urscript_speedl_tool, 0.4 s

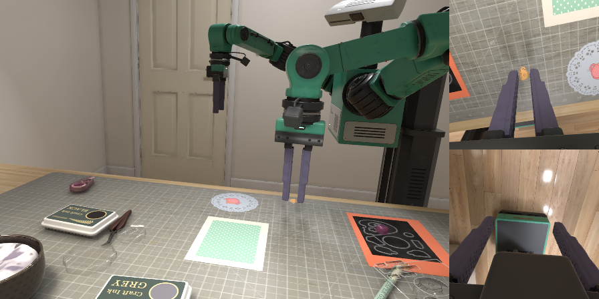R -15 121 1063, 0 100 0, 19 0 98, 80. L 135 216 552, 0 100 -1, -96 0 29, 15. Camera 1017, 1 24 97, 100 -4 0

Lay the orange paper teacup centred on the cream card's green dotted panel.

speedl(in_tool([0.000, 0.000, 0.000, 0.00, 0.00, 0.00]), a=5) # right
rq_move(0) # right
speedl(in_tool([0.014, 0.008, -0.027, 0.00, 0.00, 0.00]), a=5) # left
rq_move(207) # left
